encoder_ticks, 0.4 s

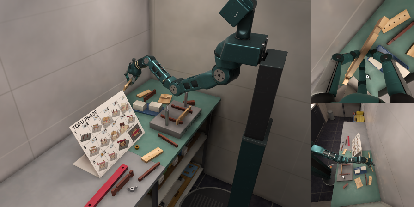R joints 17 51 67 21 -59 149, 746 -166 195, 39 -9 -91, -91 -18 -37, 16, tips 0 -15 154, 15 8 154, -15 9 155. Torso joints 681. Base. Camera -165 1155 1001, 41 -75 -53, -88 -47 -1
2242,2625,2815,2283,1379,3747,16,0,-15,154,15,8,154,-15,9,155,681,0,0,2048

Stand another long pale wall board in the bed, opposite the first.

2238,2486,3099,2178,1175,3839,1,0,-4,149,9,5,151,-11,7,153,681,0,0,2048
